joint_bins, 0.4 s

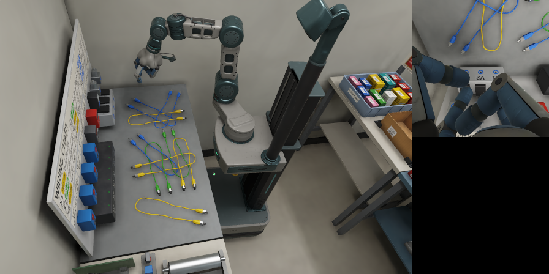R joints 70 -60 -3 104 -4 62 -55, 498 -209 1074, 29 -2 -96, 64 75 18, 42, tips 0 -31 128, -24 0 98, 0 30 157, -31 0 158. Torso joints 570. Base. Camera 415 835 1916, -15 -62 -77, -99 12 10

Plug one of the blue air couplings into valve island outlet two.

168 71 160 113 124 90 142 67 128 128 128 128 128 128 128 128 128 128 128 128 128 128 128 128
